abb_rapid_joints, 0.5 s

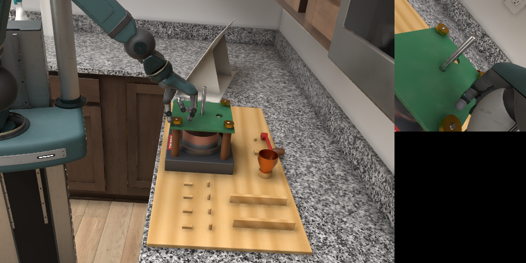R joints -82 5 129 9 0, 108 456 1090, 0 0 -100, 13 99 0, 25, tips 9 18 124, 15 71 125, 7 44 74. Torso joints 700. Base. Camera 980 181 1556, -82 31 -49, 31 95 8
MoveAbsJ [-82.3,5.1,129.2,9.0,-0.4], vmax, fine, tool0;
g_MoveTo 24.8;
Set_thumb [9.3,17.8,124.4];
Set_index [14.8,71.4,125.4];
Set_middle [6.6,43.9,74.4];
Set_torso [699.9];
Set_base [0.0,0.0,0.0];

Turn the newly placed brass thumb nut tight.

MoveAbsJ [-81.5,2.1,132.8,8.1,0.0], vmax, fine, tool0;
g_MoveTo 20.0;
Set_thumb [16.0,22.8,124.6];
Set_index [14.8,70.6,125.2];
Set_middle [6.5,44.0,74.5];
Set_base [-0.2,0.0,0.1];
